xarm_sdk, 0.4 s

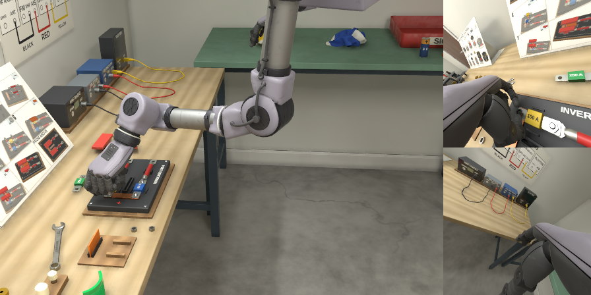R 407 -474 183, 0 0 -100, 100 0 0, 96, tips 15 -12 123, 26 105 124, 5 106 125, -16 106 122, -40 102 103. L 421 382 34, 0 -2 -100, -33 -94 2, 5, tips 15 -32 108, 22 -61 110, 5 -43 74, -11 -40 66, -27 -38 60. Base. Camera -372 1160 704, 46 -76 -46, -86 -50 -3
right.set_servo_cartesian([407.4, -474.2, 183.1, 180.0, 0.1, 90.0])
right.set_gripper_position(850)
right.move_thumb(15.0, -12.1, 123.1)
right.move_index(25.9, 105.4, 124.4)
right.move_middle(5.0, 106.3, 125.3)
right.move_ring(-16.1, 106.2, 121.7)
right.move_little(-39.7, 102.0, 103.2)
left.set_servo_cartesian([421.4, 381.8, 33.9, 178.9, -0.5, -19.1])
left.set_gripper_position(43)
left.move_thumb(15.0, -32.2, 108.3)
left.move_index(22.1, -60.9, 109.8)
left.move_middle(5.0, -43.2, 73.9)
left.move_ring(-11.3, -40.2, 66.1)
left.move_little(-27.1, -38.0, 59.6)
base.move(0.0, 0.0, 0.0)

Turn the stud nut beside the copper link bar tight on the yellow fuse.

right.set_servo_cartesian([407.6, -474.1, 183.2, 180.0, 0.0, 90.0])
left.set_servo_cartesian([420.4, 378.6, 33.3, 179.7, 0.2, 37.4])
left.set_gripper_position(42)
left.move_thumb(15.0, -32.3, 108.3)
left.move_index(22.1, -60.3, 109.9)
left.move_middle(5.0, -43.2, 74.1)
left.move_ring(-11.4, -40.2, 66.2)
left.move_little(-27.1, -38.0, 59.7)
base.move(0.1, 0.0, 0.0)
